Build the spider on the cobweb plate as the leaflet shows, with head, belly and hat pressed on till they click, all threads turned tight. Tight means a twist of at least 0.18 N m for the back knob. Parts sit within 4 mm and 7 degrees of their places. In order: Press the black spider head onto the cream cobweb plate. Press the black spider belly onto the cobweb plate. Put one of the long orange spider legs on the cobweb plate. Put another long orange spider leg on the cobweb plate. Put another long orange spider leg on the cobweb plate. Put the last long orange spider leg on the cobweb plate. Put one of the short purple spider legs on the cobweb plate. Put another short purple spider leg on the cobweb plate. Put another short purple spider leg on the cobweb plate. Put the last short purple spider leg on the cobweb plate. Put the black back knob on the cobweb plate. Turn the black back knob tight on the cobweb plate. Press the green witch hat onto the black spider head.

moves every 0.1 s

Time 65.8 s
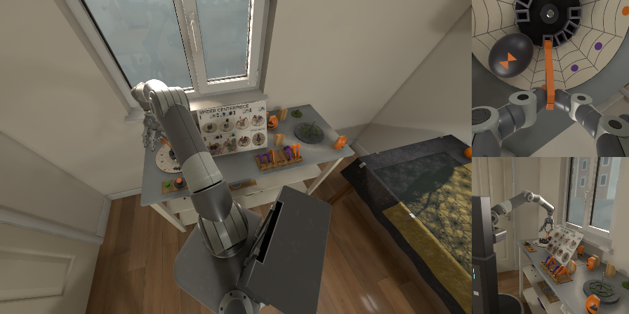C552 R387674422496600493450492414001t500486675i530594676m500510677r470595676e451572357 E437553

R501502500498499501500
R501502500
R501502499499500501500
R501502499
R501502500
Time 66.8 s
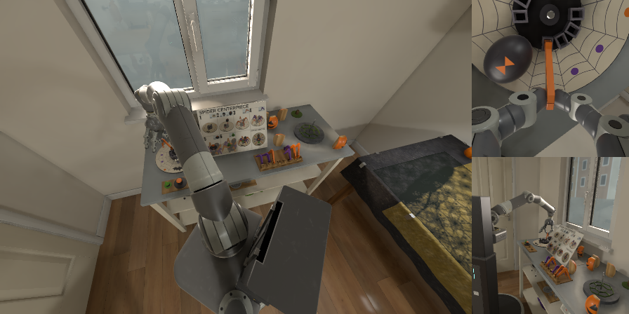C552 R388678422494599491451489413001t500486675i530594676m500510677r470595676e452574358 E437553

R500507500
R500505500
hold
hold
hold
R500497500
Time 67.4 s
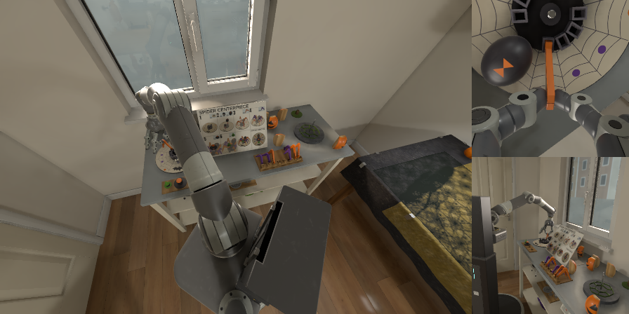C552 R388680422494599491451489413001t500486675i530594676m500510677r470595676e452575359 E437553

R500494500
R500492500
R500491500
R500492500
R500492500
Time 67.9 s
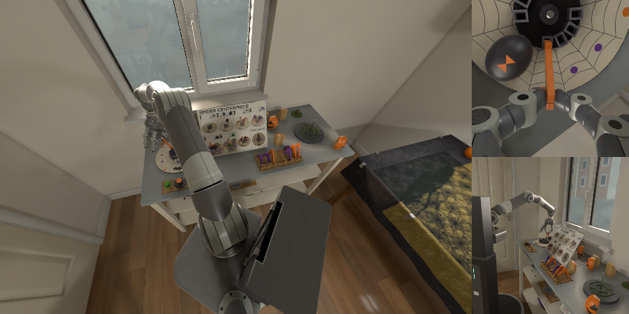C552 R388676422494599491451489413001t500486675i530594676m500510677r470595676e452573358 E437553

R500494500
R500496500
R500498500
hold
hold
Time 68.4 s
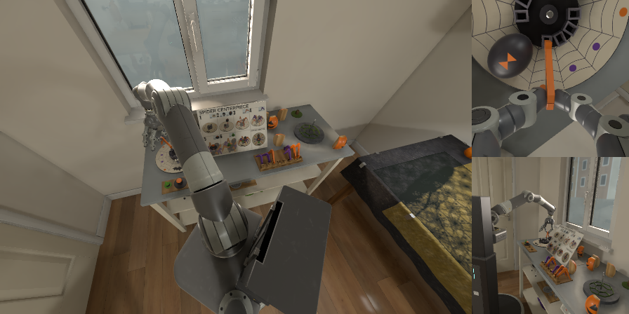C552 R388674422494599491451489413001t500486675i530594676m500510677r470595676e452572357 E437553

R499501500500501498500
R498501501500502496500
R496501502500504493500
R496502502500505491500
R496503501500504492500
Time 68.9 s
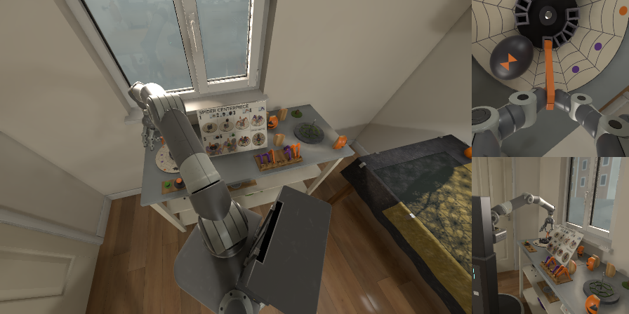C552 R387674423503600491446494416001t500486675i530594676m500510677r470595676e446578357 E437553

R497502500500502495500
R499501500500501497500
R500501500
R500501500
hold
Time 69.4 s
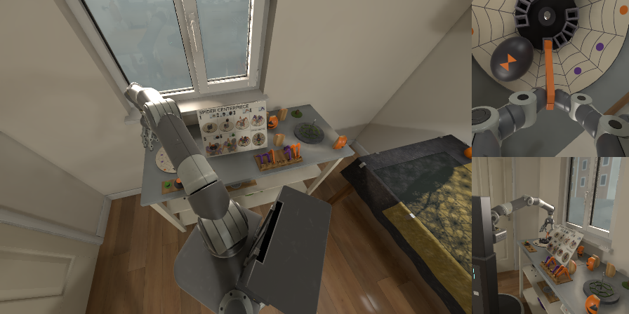C552 R386675423508599490444497417001t500486675i530594676m500510677r470595676e442582357 E437553

hold
hold
R500501500
R500502500
R500502500
R500502500
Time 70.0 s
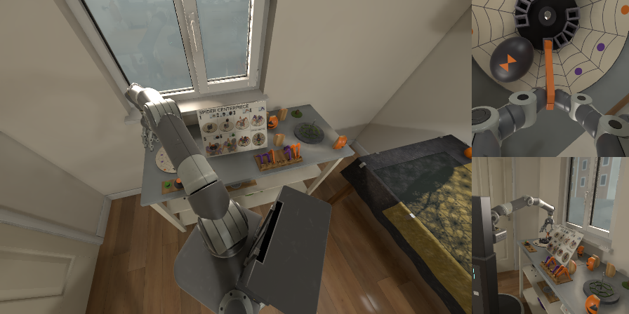C552 R386676423508599490444497417001t500486675i530594676m500510677r470595676e442582357 E437553

R500503500
R500504500
R500506499
R500507499
R500506500
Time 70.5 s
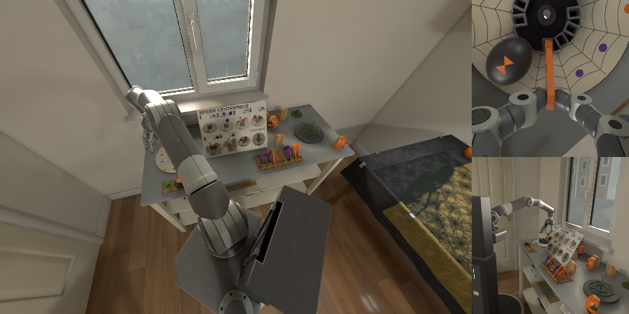C552 R386679423508599490444497417001t500486675i530594676m500510677r470595676e442584357 E437553

R500504500
R500503500
hold
hold
R500500500
R500497500
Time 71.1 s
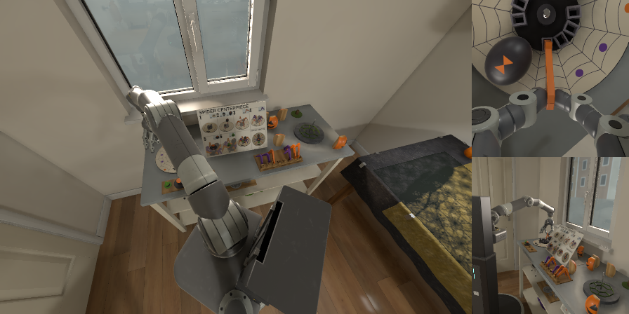C552 R386679423508599490444497417001t500486674i530594676m500510677r470595676e442584357 E437553

R500494501
R500490501
R500490500
R500492499
R500495499
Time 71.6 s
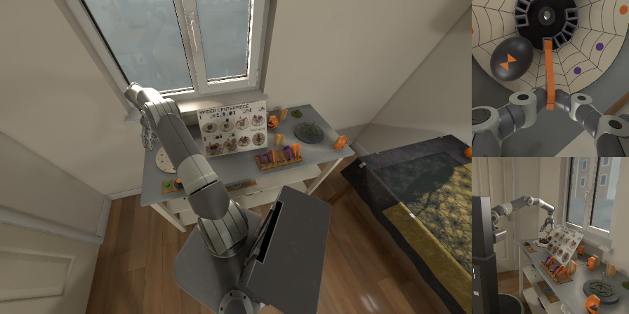C552 R386675423508599491444497417001t500486674i530594676m500510677r470595676e442582356 E437553

R500496500
hold
hold
hold
R500502500
R500503500
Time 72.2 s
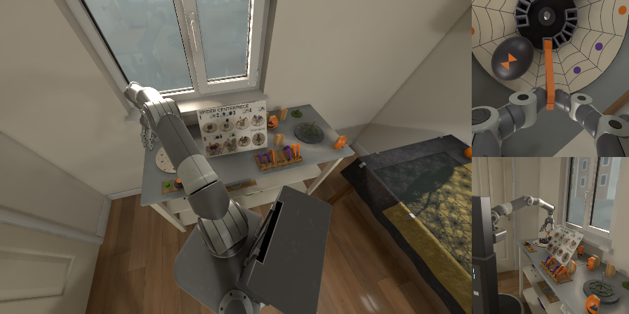C552 R386674423508599490444497417001t500486674i530594676m500510677r470595676e442582356 E437553

R501503500
R501503500
R500503500
R500503499
R500503499
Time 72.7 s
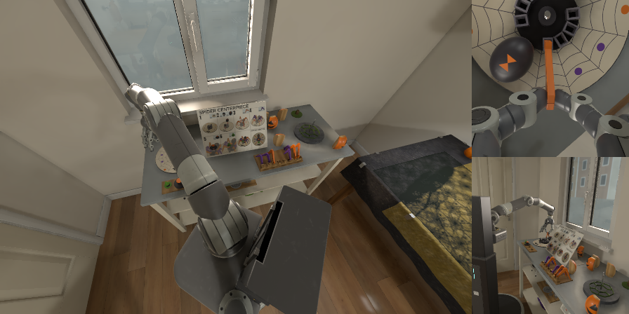C552 R386676423508599490444497417001t500486674i530594676m500510677r470595676e442582357 E437553

R500504500
R500506500
R500507500
R500506500
R500504500
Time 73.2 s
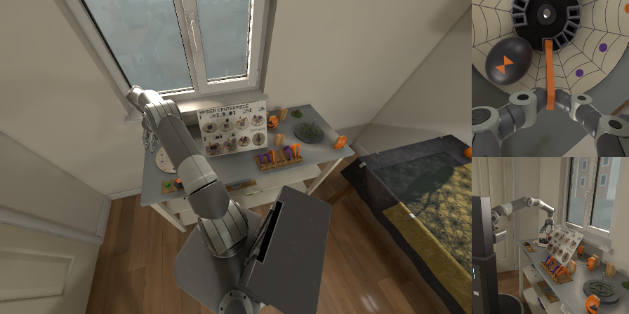C552 R386679423508599490444497417001t500486674i530594676m500510677r470595676e442584357 E437553

hold
hold
R500500500
R500498500
R500494500
R500490500
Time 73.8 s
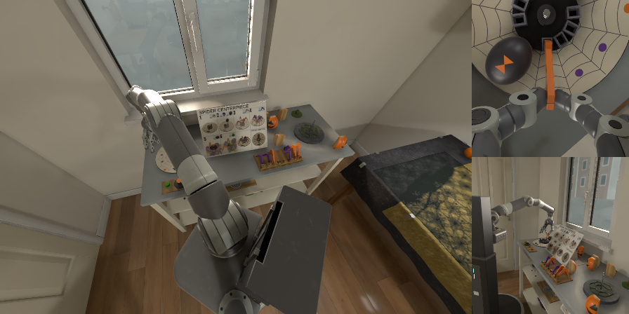C552 R386678423508599490444497417001t500486674i530594676m500510677r470595676e442583357 E437553

R500490500
R500493500
R500495500
R500496500
hold
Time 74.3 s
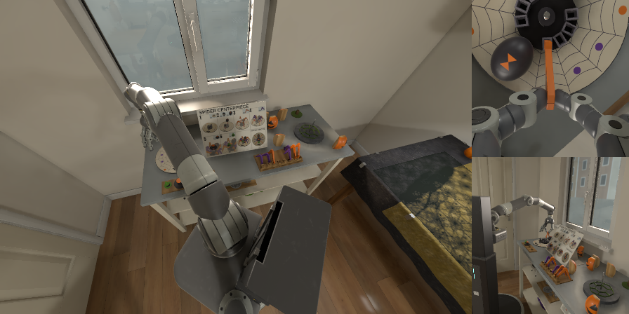C552 R386674423508599491444497417001t500486674i530594676m500510677r470595676e442582356 E437553

R500499500
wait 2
R500501500
R501503500
R501504500
R501504500500501501500
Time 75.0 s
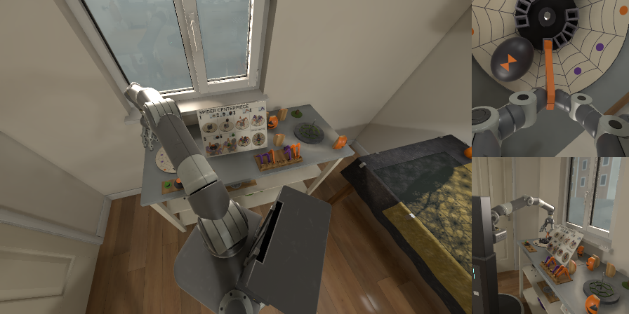C552 R386675423508599490444497417001t500486674i530594676m500510677r470595676e442582356 E437553

R500503500
R500502500500500500500
R500503500
R500504500
R500506500
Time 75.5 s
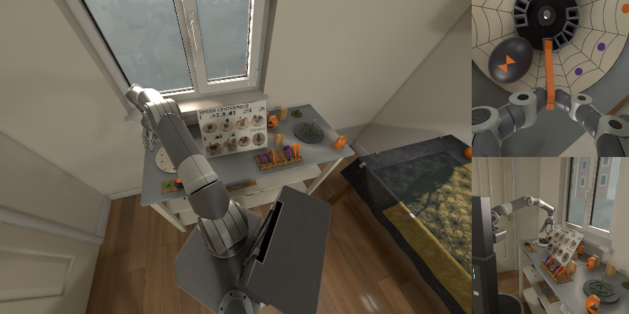C552 R386677423508599490443496418001t500486674i530594676m500510677r470595676e442583357 E437553

R500507500
R500506499
R500504500
hold
hold
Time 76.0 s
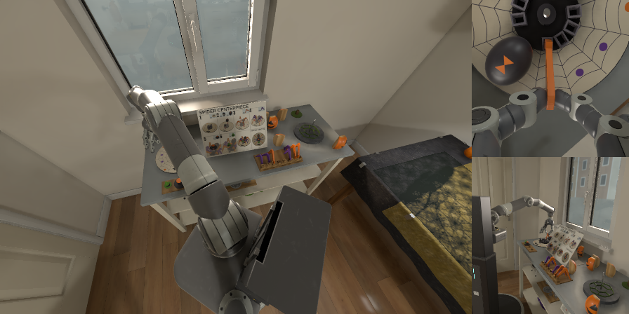C552 R386679423507599490443496418001t500486674i530594676m500510677r470595676e442584357 E437553

R500501500
R500498500
R500494500
R500491500
R500491500
R500492500
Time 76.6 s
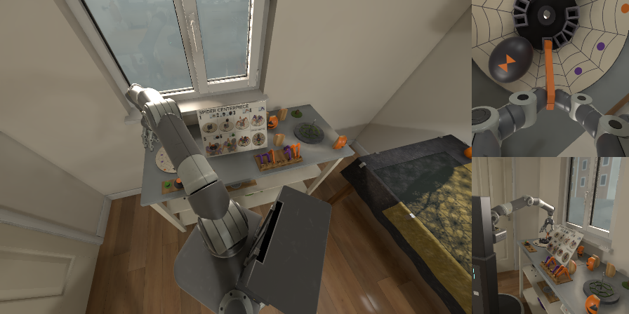C552 R386676423508599490443496418001t500486674i530594676m500510677r470595676e442582357 E437553

R500494500
R500496500
R500498500
hold
hold
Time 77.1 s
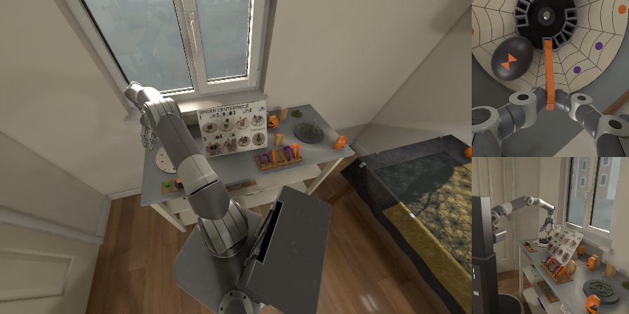C552 R386674423508599490443496418001t500486674i530594676m500510677r470595676e442582356 E437553

R501500499500499502500
R502501499500498504500
R504500498500497506500e518486504
R504501497500496508500
R504500498500496507500
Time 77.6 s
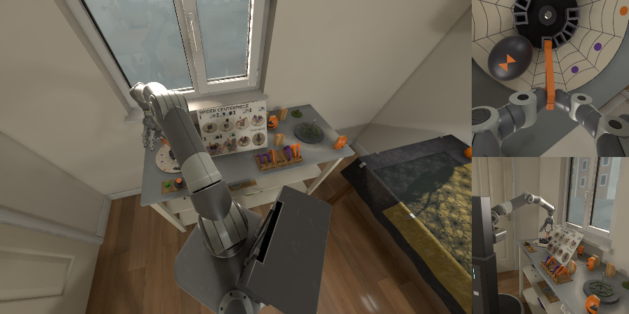C552 R387675422498600491448491415001t500486674i530594676m500510677r470595676e449576358 E437553

R502501498499497505500
R500501499
R501502500500500501500
hold
hold
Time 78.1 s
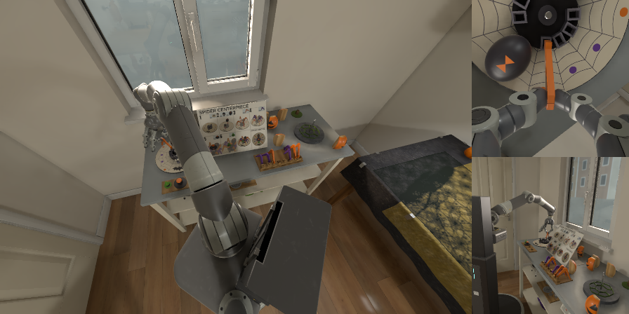C552 R388675422495599490450489414001t500486674i530594676m500510677r470595676e452574358 E437553

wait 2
R500501500
hold
R500502501
R500502501500499500500
R500502500
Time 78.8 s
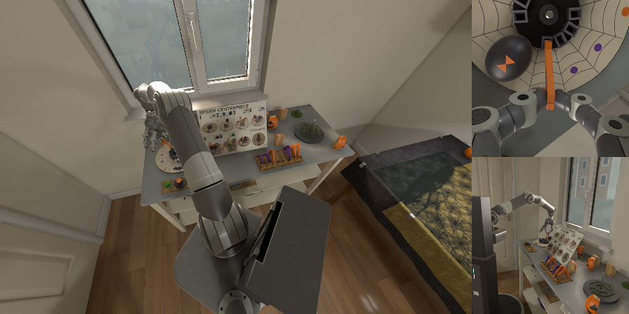C552 R388676422495599490451489414001t500486674i530594676m500510677r470595676e452574359 E437553

R500503499
R500504499
R500505500
R500506500
R500506500
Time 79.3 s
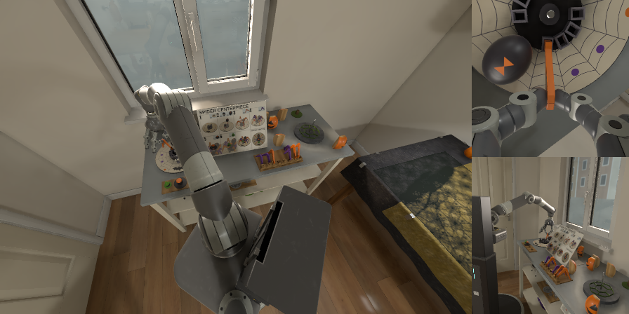C552 R388679422495599490451489414001t500486674i530594676m500510677r470595676e452576359 E437553

R500504500
R500502500
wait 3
Rt500511495m500481491
Rt500501500m500499500
Rt500498500m500501500
Rt500498500m500502500
Rt500497499m500503499
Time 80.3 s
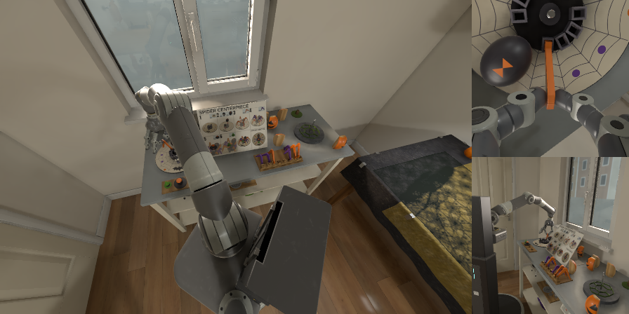C552 R388680422495599490451489414006t500483675i530594676m500513678r470595676e452576359 E437553

Rt500497500
Rt500497500
Rt500499500i500511494m500504500r500511494
Rt500499501i500517491m500503501r500517491
Rt500499501i500517491m500503501r500523486
Rt500498501i500516490
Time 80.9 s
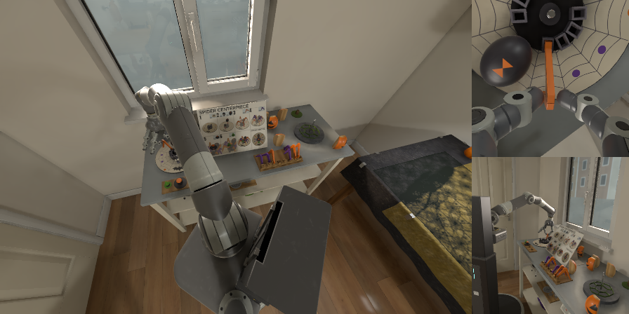C552 R388680422495599490451489414014t500480675i530611668m500518678r470614666e452576359 E437553

Ri500514489r500511491
Ri500511491r500508493
R500497500i500507494
R500492500i500504497
R503483500
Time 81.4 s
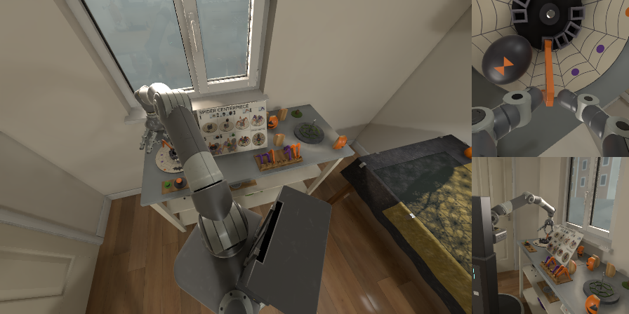C552 R388677422495599490451489414015t500479676i530624657m500518678r470624658e452575359 E437553

R507472499500501499500r500501499
R517463498499503499500
R530458498499504499500
R543457498500505499500
R552459496499507498500
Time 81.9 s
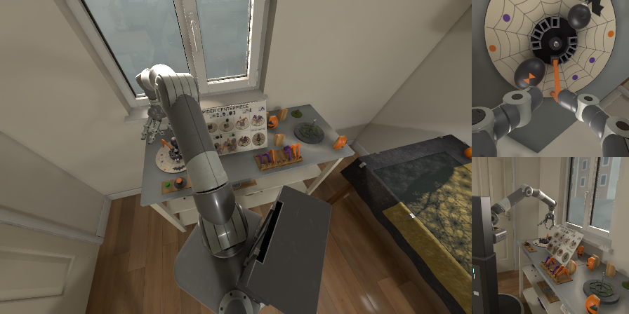C552 R400658421495599491446490416015t500479676i530625657m500518678r470624657e461560353 E437553

R557464495499508498500
R560470495499508498500
R564476494498508498500
R566483493498508498500
R567491493498508497500
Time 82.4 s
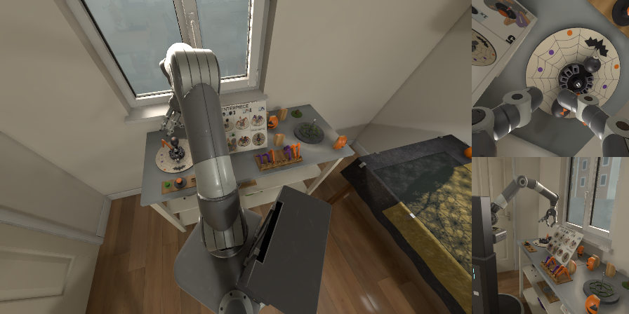C552 R438642418497600491433491427015t500479676i530625657m500518678r470625657e479542342 E437553

R568497493498509497500
R568502493498509498500
R568506493498509498500
R567509492498509498500
R566511492498508498500
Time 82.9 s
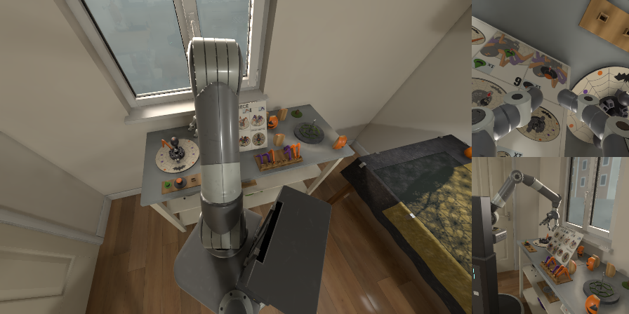C552 R476645414498599488421491440015t500479676i530625657m500518678r470625657e492535334 E437553

R565513492498508498500
R565514492498509498500
R565516491498509498500
R565517491498509498500
R564518491498509498500
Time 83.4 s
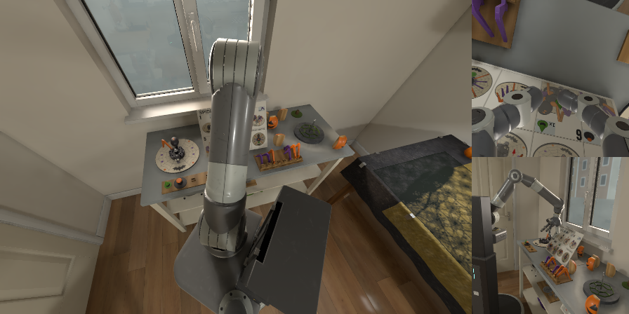C552 R509653410498599485412492453015t500479676i530625657m500518678r470625657e502536334 E437553

R564520491499508499500
R562521492499508499500
R559521492498508499500
R551519493499507499500
R544518493499506498500
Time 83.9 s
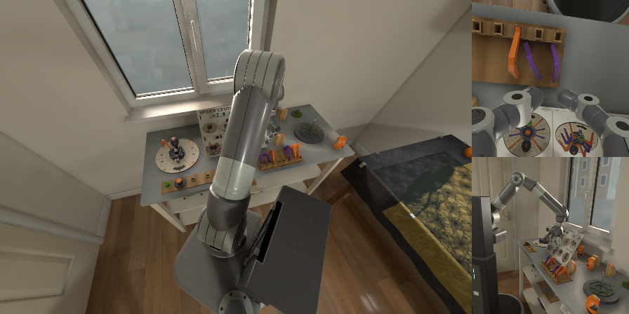C552 R544665405497598482406491468015t500479676i530625657m500518678r470625657e515542340 E437553

R535515494499505498500
R527513496500504499500
R520510498500503500500
R512507498
R506504499
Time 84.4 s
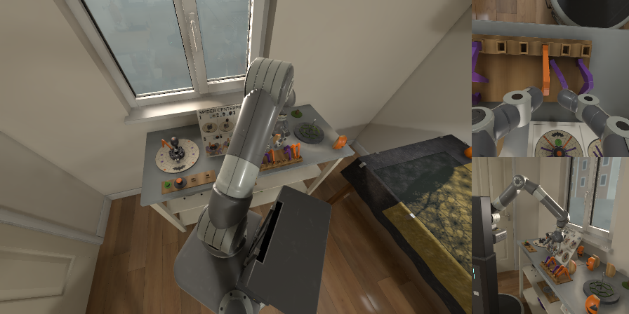C552 R556671403496598481404491474015t500479676i530625657m500518678r470625657e521547343 E437553

hold
hold
hold
R500502500500500499500
R500505499
R499508499
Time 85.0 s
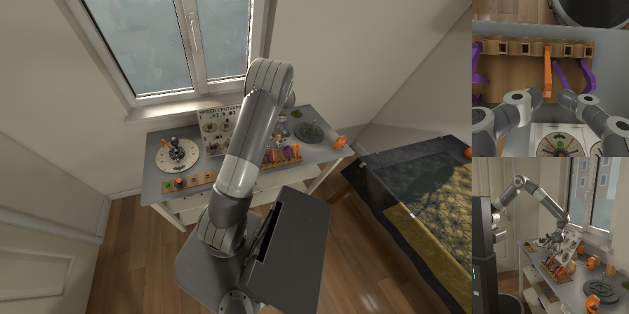C552 R556672403497598481404492474015t500479676i530625657m500518678r470625657e522548344 E437553

R499510499
R499511499
R500510500
R500509500
R500508500
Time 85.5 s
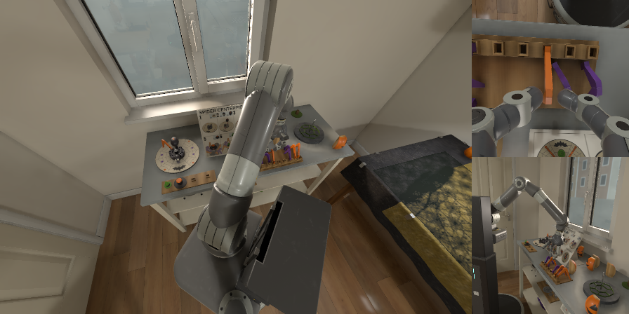C552 R556678403497598481404492474015t500479676i530625657m500518678r470625657e523550346 E437553

R500506499
R500503500501501499500
R500501500
R500500500500500500500
hold
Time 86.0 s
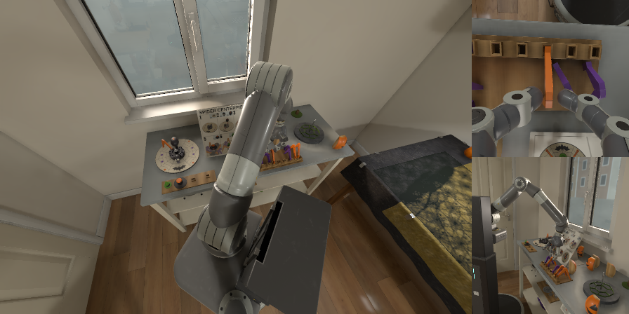C552 R556680403498598482404493475015t500479676i530625657m500518678r470625657e523551346 E437553

hold
Rt500504500m500496500
Rm500495500
Rt500504500
Rt500504500m500495500
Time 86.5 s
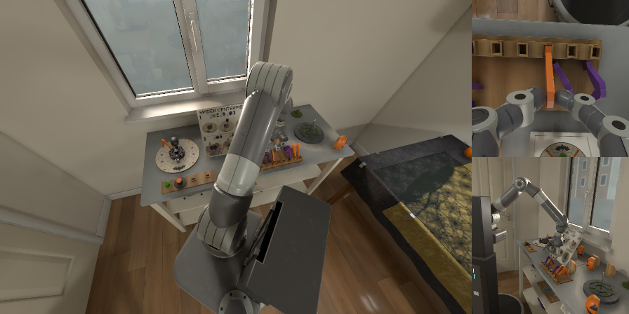C552 R556680403498598482404493474008t500483676i530625657m500514678r470625657e523551346 E437553

Rt500504500m500495500
Rt500504500m500495500
Rt500508497i500498502m500487494r500497502
Rt500516492i500495505m500474486r500493506
Rt500524487i500493506m500464477r500493506
Ri500492507r500492506
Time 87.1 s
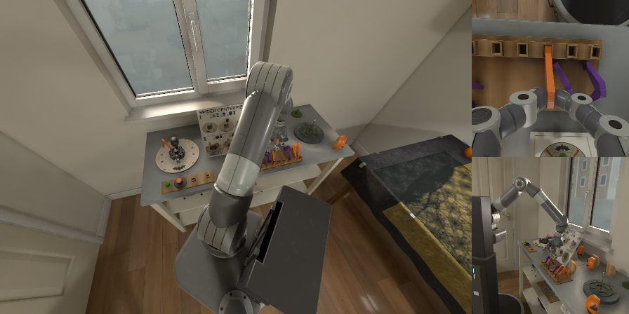C552 R556680403498598482404493474001t500486675i530619662m500511677r470618662e523551346 E437553

Rt500524488i500492506m500464478r500492506
Ri500492506r500492506
Rt500523488i500493505r500492505
R500499500r500492505
R500494500r500492505
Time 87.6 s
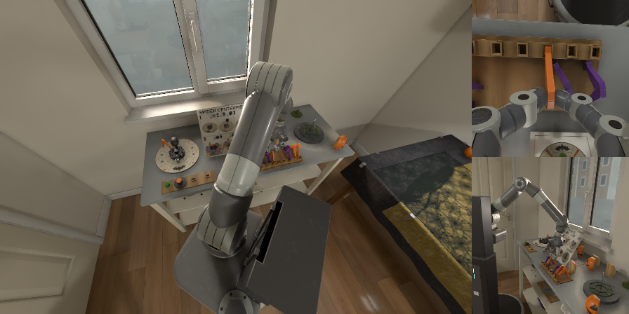C552 R556680403498598482404493474001t500486675i530607671m500511677r470606670e523551346 E437553

R499488500i500501499r500492505
R497478500r500492504
R493468501500501500500
R482459505501503500500r500495502
R470454508501504500500
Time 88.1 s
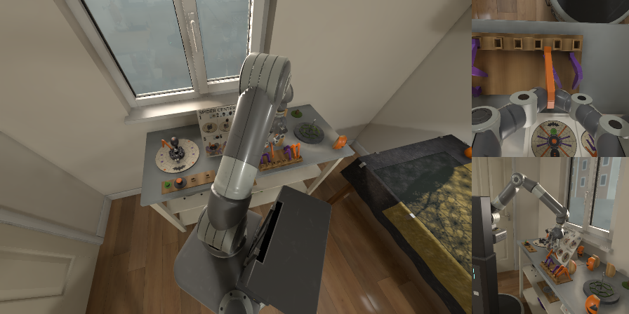C552 R550663405497599483403493477001t500486675i530603673m500511677r470597675e518544341 E437553

R460453511501506499500
R455455513501507499500
R452457513500507500500
R450459513500507500500
R448462513501507500500
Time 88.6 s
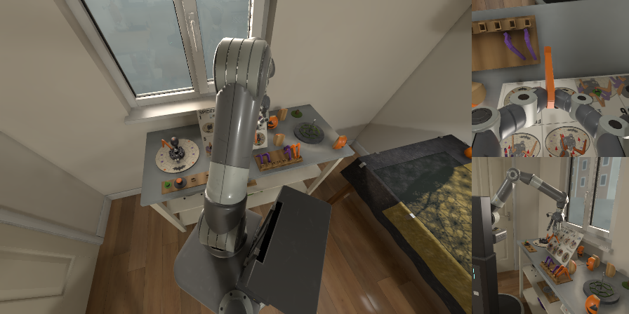C552 R524638411497599486401495490001t500486675i530603673m500511677r470596676e505535332 E437553

R447463513501507501500
R446465513501508501500
R445466513501508501500
R443468513500508501500
R443470513500508501500
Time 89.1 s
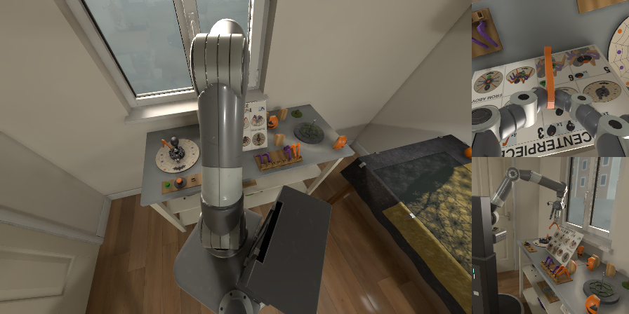C552 R493619419494599489400495505001t500486675i530603673m500511677r470596676e495532329 E437553

R443473512500508501500
R441475512500508502500
R439477512500508502500
R439481511500508502500
R439487510499508502500
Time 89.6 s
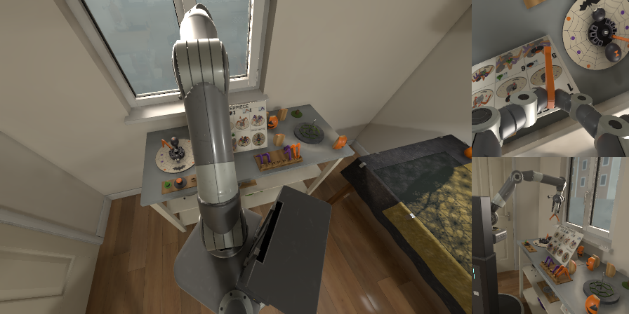C552 R463607425491599490402493520001t500486675i530603673m500511677r470596676e485535334 E437553

R441493510499508502500
R445502510499508501500e483516517
R449511508499507501500
R452524507499506502500
R455537506499506502500
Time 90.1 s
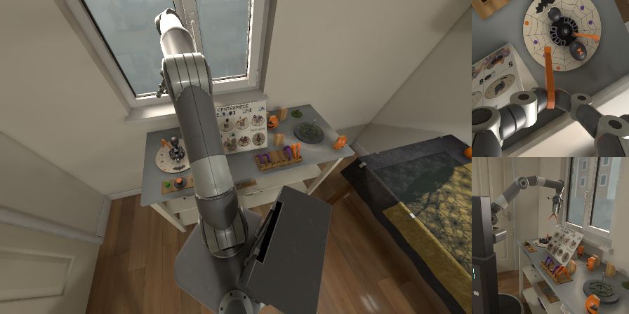C552 R430613430487598488407492535001t500486675i530603673m500511677r470596676e474545344 E437553

R461548505499505502500
R468556505500504502500
R477561503500503501500
R486563502500502501500
R493562501
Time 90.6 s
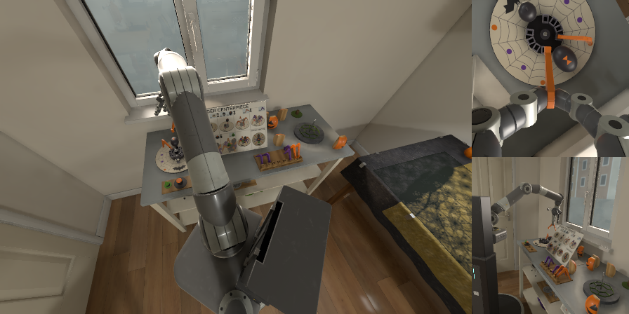C552 R416645431485598487409492541001t500486675i530603673m500511677r470596676e466555352 E437553

R499559500
R502552500
R503544500
R502535500
R502527500
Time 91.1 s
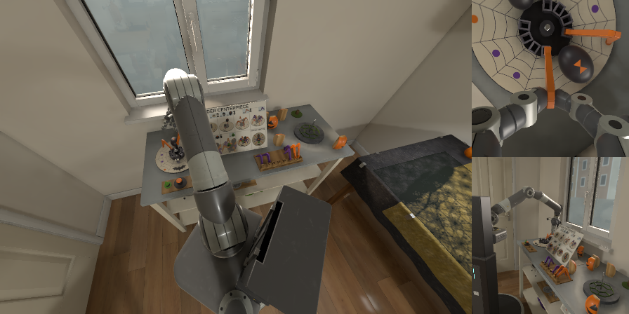C552 R415670431485598487409491541001t500486675i530603673m500511677r470596676e464563357 E437553

R501518500
R501510500
R500504500
hold
hold
hold
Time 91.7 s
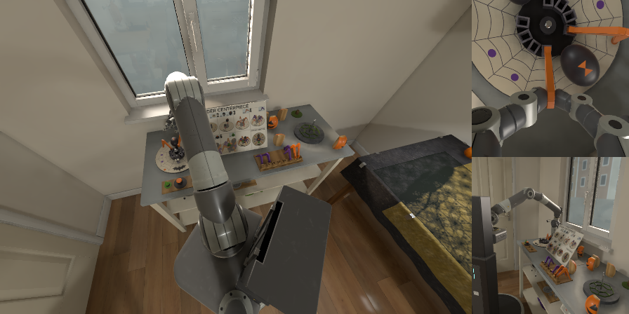C552 R416674431485598488409491541001t500486675i530603673m500511677r470596676e464565358 E437553

R500501500501501500500
R500502500
R500502499501500501500
R500503500
R501503500
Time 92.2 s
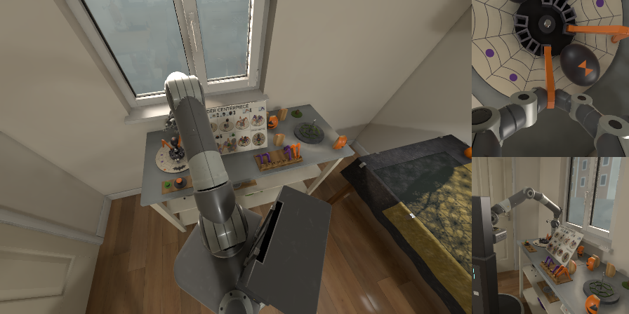C552 R415675431484598489410490542001t500486675i530603673m500511677r470596676e464564358 E437553

R500503500
R500503500
R500503500
R500505500
R500507500
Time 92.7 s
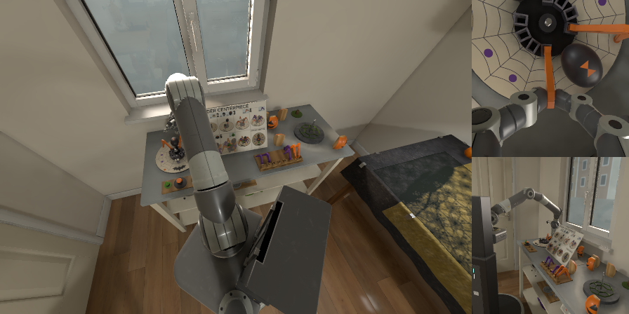C552 R416677431484598489410490542001t500486675i530603673m500511677r470596676e464565359 E437553

R500506500
R500504500
hold
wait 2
Rt500512495i500503498m500480491
Rt500501500i500501500m500499500
